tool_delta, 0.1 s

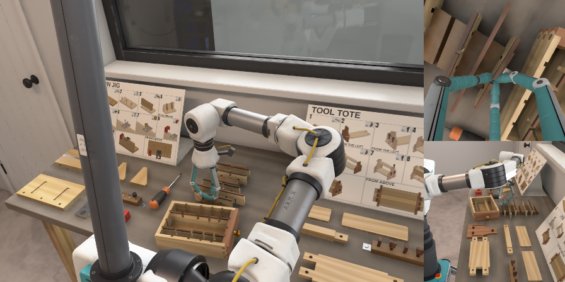R -77 786 860, 0 100 0, -42 0 -91, 1, tips 0 -9 199, 5 4 199, -4 4 199. Base. Camera 831, -5 55 83, 100 9 0

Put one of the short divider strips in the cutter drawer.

R500501471500500499501t500512496i488492495m512491494
